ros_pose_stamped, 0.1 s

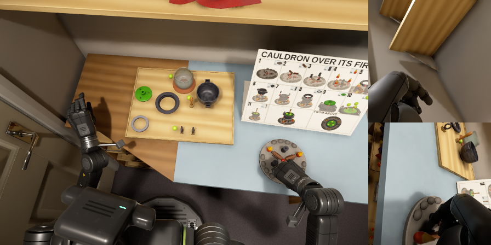R 272 -496 37, 19 -30 -93, 70 71 -8, 18, tips 15 24 124, 15 70 125, 6 44 74, -10 40 65, -22 39 59. L 520 213 154, 94 26 -24, -23 -9 -97, 22, tips 15 -21 124, 15 -72 125, 7 -43 74, -10 -40 66, -22 -39 60. Base. Camera 120 -179 927, 37 4 -93, 1 -100 -4
right_pose: {position: {x: 0.2718, y: -0.4957, z: 0.0373}, orientation: {x: 0.367, y: 0.912, z: -0.105, w: 0.147}}
right_gripper: {position: 0.0180}
right_thumb: {thumb_x: 0.0154, thumb_y: 0.0237, thumb_z: 0.1243}
right_index: {index_x: 0.0150, index_y: 0.0697, index_z: 0.1252}
right_middle: {middle_x: 0.0062, middle_y: 0.0437, middle_z: 0.0740}
right_ring: {ring_x: -0.0097, ring_y: 0.0399, ring_z: 0.0652}
right_little: {little_x: -0.0217, little_y: 0.0391, little_z: 0.0595}
left_pose: {position: {x: 0.5202, y: 0.2127, z: 0.1545}, orientation: {x: -0.633, y: 0.469, z: -0.380, w: 0.484}}
left_gripper: {position: 0.0219}
left_thumb: {thumb_x: 0.0146, thumb_y: -0.0208, thumb_z: 0.1240}
left_index: {index_x: 0.0151, index_y: -0.0723, index_z: 0.1253}
left_middle: {middle_x: 0.0066, middle_y: -0.0432, middle_z: 0.0740}
left_ring: {ring_x: -0.0101, ring_y: -0.0400, ring_z: 0.0661}
left_little: {little_x: -0.0215, little_y: -0.0393, little_z: 0.0595}
base: {forward: 0.0000, left: 0.0000, turn_left: 0.000}

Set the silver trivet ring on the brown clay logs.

right_pose: {position: {x: 0.2691, y: -0.4902, z: 0.0525}, orientation: {x: 0.368, y: 0.912, z: -0.105, w: 0.147}}
right_gripper: {position: 0.0178}
right_thumb: {thumb_x: 0.0156, thumb_y: 0.0237, thumb_z: 0.1243}
right_index: {index_x: 0.0148, index_y: 0.0695, index_z: 0.1251}
right_middle: {middle_x: 0.0061, middle_y: 0.0439, middle_z: 0.0742}
right_ring: {ring_x: -0.0098, ring_y: 0.0402, ring_z: 0.0656}
right_little: {little_x: -0.0214, little_y: 0.0396, little_z: 0.0590}
left_pose: {position: {x: 0.5200, y: 0.2129, z: 0.1546}, orientation: {x: -0.634, y: 0.470, z: -0.380, w: 0.483}}
left_gripper: {position: 0.0224}
left_thumb: {thumb_x: 0.0148, thumb_y: -0.0217, thumb_z: 0.1238}
left_index: {index_x: 0.0149, index_y: -0.0723, index_z: 0.1253}
left_middle: {middle_x: 0.0066, middle_y: -0.0433, middle_z: 0.0742}
left_ring: {ring_x: -0.0102, ring_y: -0.0400, ring_z: 0.0654}
left_little: {little_x: -0.0209, little_y: -0.0393, little_z: 0.0590}
